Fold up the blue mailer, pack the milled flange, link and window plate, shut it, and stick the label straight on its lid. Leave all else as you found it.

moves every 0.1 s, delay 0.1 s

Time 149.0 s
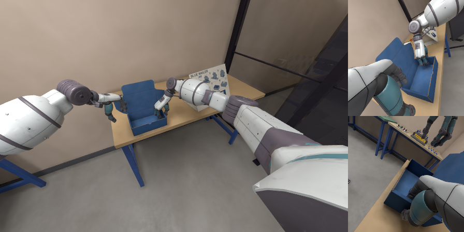C542 R478655425504600502409505458004t521544653i528568654m505569655e570585357 L420613385503600508466509406065t522485653i530399655m506399655e355577256 E475542

L466461514502491500500i500498500e496482501
Rt500500499i499501500m500501500 L465460517502491500500m500499500e497481504
Rt500498499i499503499m500503499 L465460517502491500500e498480506
Rt500494500i500509500m500510500 L465461517501491500500
R500497500t501498500i501504500m500504500 L467461515502491500500
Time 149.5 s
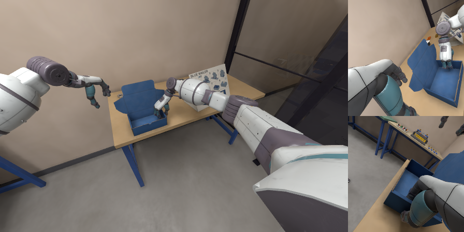C542 R479655425505600502409505458011t521541652i528571654m506572654e571585357 L400590393502599512486512402075t522490653i530395655m506394654e352564258 E475542

R501483500t501497501i501505501m500504501e504490503 L480476509
R501469499t500495500i501505500m499504500e508484504 L493494503
R501458499t500491500i501509500m499508499e510482505
R500458497t500489500i501511500m500511500e508483504
R499459495t500489500i501511500m500511500e508484504
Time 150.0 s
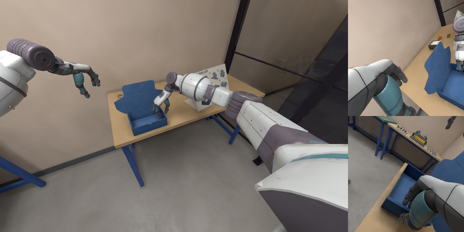C542 R479643425505600503409505458027t521534653i529581654m506581654e574580358 L393581397502599514492514401075t522490653i530395655m506394654e353561259 E475542

R497457492499501500500t500499500i500501500m500501500e510484503
R493459481499505500500t500499500i500501500m500501500e517486500
R488459470499509501500t500497500i500503500m500503500
R484457461500512501500t500492500i500508500m500508500
R483458456499513501500t500489500i500510500m500510500
